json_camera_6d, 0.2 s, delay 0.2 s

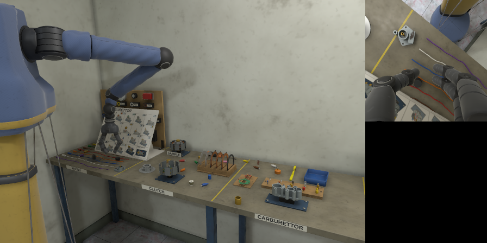R -459 183 1692, 0 99 12, -100 0 -3, 30, tips 0 -27 177, 15 25 178, -15 26 178. Base. Camera 632, -4 -97 -22
{"arm": {"position": [-0.459, 0.183, 1.692], "rotation": [0.026, 0.120, -0.992, -1.000, 0.002, -0.026], "gripper": 0.030, "thumb": [0.000, -0.027, 0.177], "index": [0.015, 0.025, 0.178], "middle": [-0.015, 0.026, 0.178]}, "base": [0.000, 0.000, 0.000]}

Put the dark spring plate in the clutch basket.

{"arm": {"position": [-0.535, 0.185, 1.746], "rotation": [0.311, 0.154, -0.938, -0.950, 0.078, -0.302], "gripper": 0.031, "thumb": [0.000, -0.027, 0.177], "index": [0.015, 0.026, 0.178], "middle": [-0.015, 0.026, 0.178]}, "base": [0.000, 0.000, 0.000]}
